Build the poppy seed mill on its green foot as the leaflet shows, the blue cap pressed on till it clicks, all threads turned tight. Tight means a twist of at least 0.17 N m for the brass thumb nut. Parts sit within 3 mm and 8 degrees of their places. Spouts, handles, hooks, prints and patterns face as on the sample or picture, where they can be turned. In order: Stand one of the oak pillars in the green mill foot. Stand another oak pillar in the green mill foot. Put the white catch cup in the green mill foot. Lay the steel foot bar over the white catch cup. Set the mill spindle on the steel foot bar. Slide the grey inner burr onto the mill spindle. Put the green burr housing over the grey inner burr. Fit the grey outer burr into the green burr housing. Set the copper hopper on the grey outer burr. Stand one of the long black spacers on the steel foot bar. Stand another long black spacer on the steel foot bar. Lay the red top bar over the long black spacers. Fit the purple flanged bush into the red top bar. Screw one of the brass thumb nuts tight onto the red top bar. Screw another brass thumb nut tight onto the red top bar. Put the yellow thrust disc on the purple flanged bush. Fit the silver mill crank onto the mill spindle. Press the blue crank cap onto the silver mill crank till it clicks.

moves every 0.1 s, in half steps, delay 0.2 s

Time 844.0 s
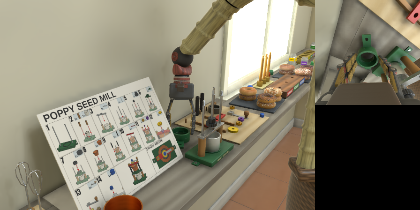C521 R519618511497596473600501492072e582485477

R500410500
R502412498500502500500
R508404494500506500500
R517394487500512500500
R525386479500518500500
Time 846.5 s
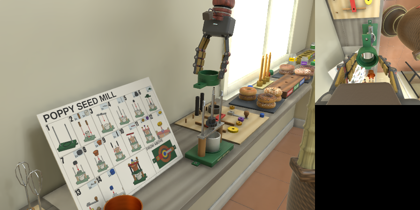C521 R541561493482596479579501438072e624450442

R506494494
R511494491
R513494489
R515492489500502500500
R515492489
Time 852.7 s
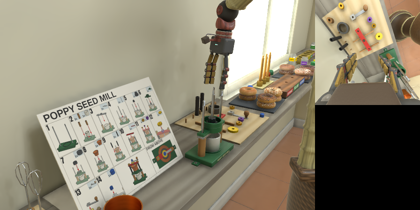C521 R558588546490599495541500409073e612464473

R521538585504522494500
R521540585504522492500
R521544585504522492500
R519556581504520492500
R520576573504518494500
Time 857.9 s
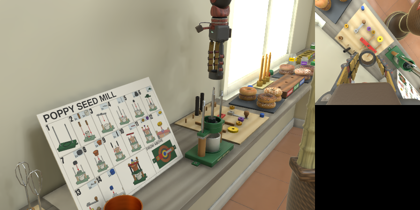C521 R557572546500600502519501402058e613459465

R484444427498496500500
R484444427500496500500
R486444427500496500500
R486444427498496500500
R486444427498496500500
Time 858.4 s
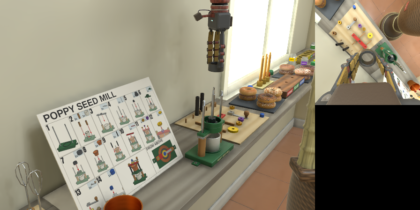C521 R553557526501600502523501403058e619453451

R486454427498496500500
R486466427500496500500
R484488427500496500500
R484508427498496500500
R486526427498496500500
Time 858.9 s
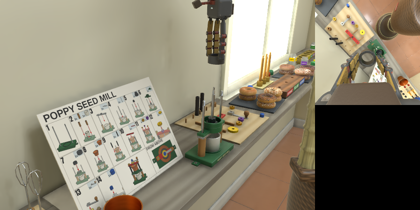C521 R549548510501600502526501403058e624449441

R486534429498496502500
R490540435
R491546445500498502500
R496560466500498500500
R499574482e467506520
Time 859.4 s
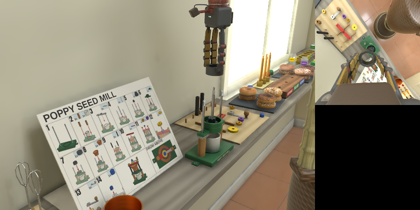C521 R545557493501600501529501404058e625449437

R502582494
R502582498
R504574498
R504558496
R504532496
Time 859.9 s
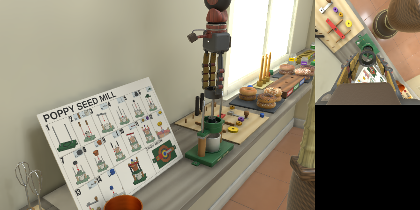C521 R544578490501600500530500405058e617452441

hold
hold
hold
hold
hold
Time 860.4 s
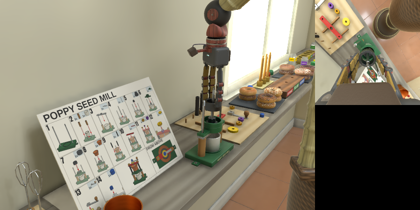C521 R545584490501600501530501405058e616453443

R500506498
R502516496
R502532496
R502540496
R502538496
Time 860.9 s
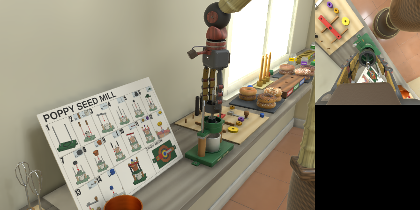C521 R544589490501600501530500405058e614454444

R502524498
R502514498
R504510496
R504506496
hold
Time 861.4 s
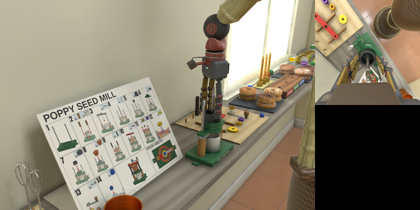C521 R544595490500600501530501405058e610456446

hold
R504502496
R504496496
R504492496
R504490496
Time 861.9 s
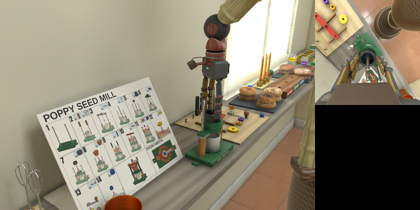C521 R545595489500600501530501405058e611456446

R504494496
R504500496
R502504498
R502506498
R502506498
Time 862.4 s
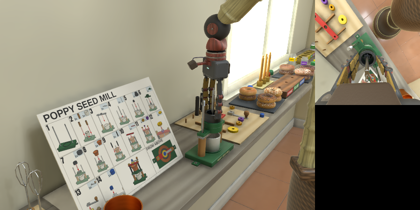C521 R545595489501600501530500405058e610456446

hold
hold
hold
hold
hold
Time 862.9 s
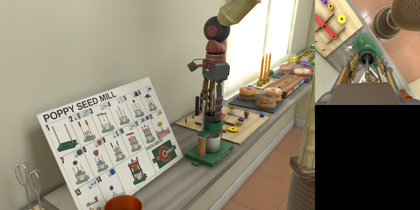C521 R545596489501600501530500405058e610456446

hold
R502494496
hold
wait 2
R504498498
R504504498
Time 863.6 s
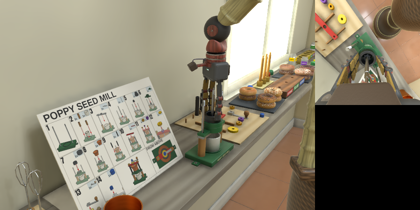C521 R545596489501600501530501405058e610456446

R504512498
R504514496
R504514496
hold
hold
